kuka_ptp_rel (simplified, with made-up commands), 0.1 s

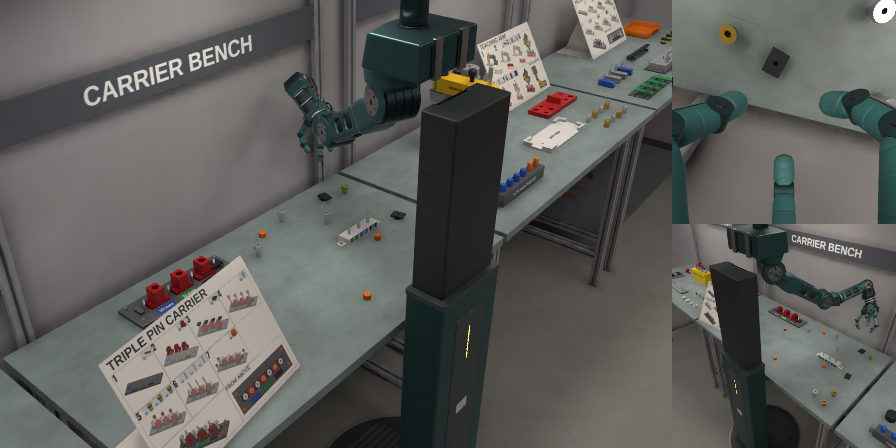R joints 22 51 54 -40 -96 -107, 575 -272 181, 0 -1 -100, 21 98 -1, 63, tips 0 -40 153, 34 20 153, -35 20 152. Torso joints 810. Base. Camera -872 1222 1174, 58 -63 -52, -74 -67 -1

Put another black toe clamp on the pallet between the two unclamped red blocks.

PTP_REL {A1 0.07, A2 0.31, A3 0.70, A4 -0.05, A5 -0.74, A6 -0.70}
SET_torso({t1 -11.5})
